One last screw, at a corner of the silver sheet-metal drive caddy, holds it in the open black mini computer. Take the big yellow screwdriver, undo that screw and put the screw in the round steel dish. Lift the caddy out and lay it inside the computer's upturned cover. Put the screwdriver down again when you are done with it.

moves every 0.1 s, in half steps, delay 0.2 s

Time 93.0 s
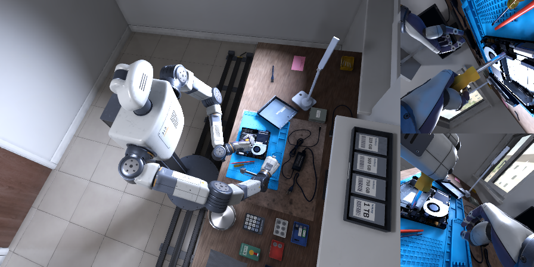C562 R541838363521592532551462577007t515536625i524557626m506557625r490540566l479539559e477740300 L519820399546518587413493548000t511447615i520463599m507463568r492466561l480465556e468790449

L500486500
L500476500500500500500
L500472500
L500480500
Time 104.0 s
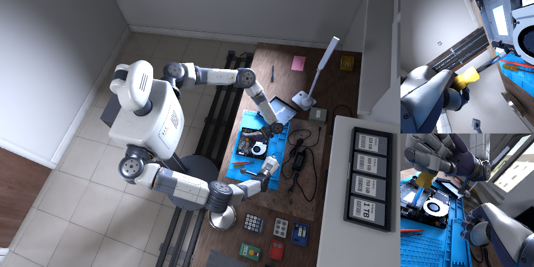C562 R541838363521592532551462577007t515536625i524557626m506557625r490540566l479539559e477740300 L505818373448516416584492446000t510446614i520464598m506462568r492466562l479464556e513747439

hold
L500500500
L498502500
L496506501
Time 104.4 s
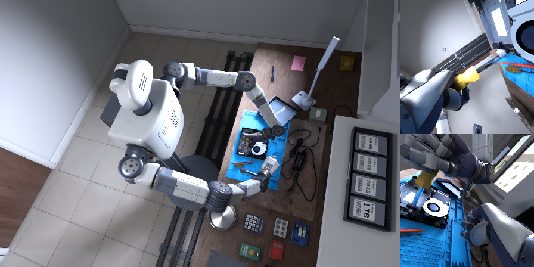C562 R541838363521592532551462577007t515536625i524557626m506557625r490540566l479539559e477740300 L505818373446516418582492444000t510446614i520464598m506462568r492466562l479464556e513747438

L496508501
L498508500
L500508500
L502506498500498500500
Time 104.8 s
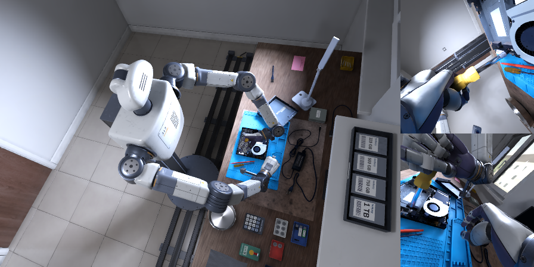C562 R541838363521592532551462577007t515536625i524557626m506557625r490540566l479539559e477740300 L504819373446516418582492444000t510446614i520464598m506462568r492466562l479464556e513748438

L506506497500484500500
L513506494500466500500
L522506495498442500500
L530506496496426501500
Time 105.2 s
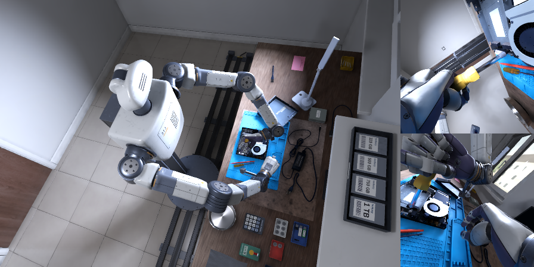C562 R541838363521592532551462577007t515536625i524557626m506557625r490540566l479539559e477740300 L505820373451517414586492450000t510446614i520464598m506462568r492466562l479464556e512748442

L532506500496416501500e466498615
L535506504498412500500e456500612
L535506508498412500500e443510608
L534506512496412501500e430522600
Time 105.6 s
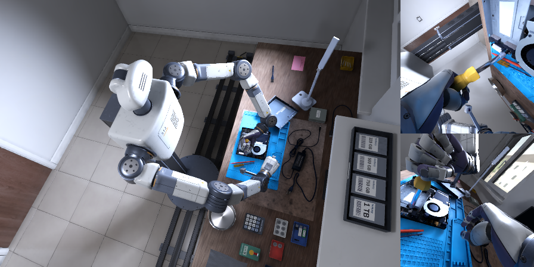C562 R541838363521592532551462577007t515536625i524557626m506557625r490540566l479539559e477741300 L512820371498517401600492496000t510446614i520464598m506462568r492466562l479464556e507746463

L531506518496412499500e419534591
L529506523498414498500
L523506525500422498500e405556562
L519506526500430498500e409558544
